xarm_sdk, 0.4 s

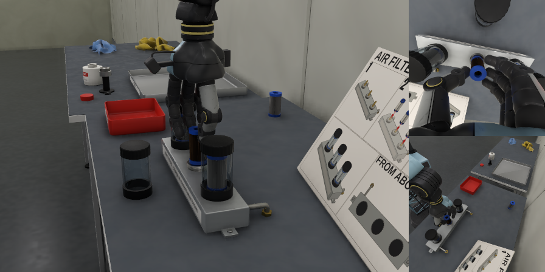R 701 -1 120, 0 0 -100, -35 94 0, 30, tips 0 -26 175, 30 24 177, 0 28 179, -30 24 177. Camera 655 -830 425, 6 93 -36, 100 -7 0
arm.set_servo_cartesian([701.0, -0.8, 119.6, -179.9, 0.1, -159.5])
arm.set_gripper_position(170)
arm.move_thumb(0.0, -25.6, 174.6)
arm.move_index(30.3, 24.1, 176.8)
arm.move_middle(0.0, 28.2, 178.5)
arm.move_ring(-30.3, 23.9, 176.9)

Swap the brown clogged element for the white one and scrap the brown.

arm.set_servo_cartesian([700.1, -0.5, 162.4, -179.9, 0.1, -156.5])
arm.set_gripper_position(85)
arm.move_thumb(0.0, -18.3, 172.7)
arm.move_index(30.3, 20.3, 175.9)
arm.move_middle(0.0, 16.2, 175.5)
arm.move_ring(-30.3, 21.5, 177.0)
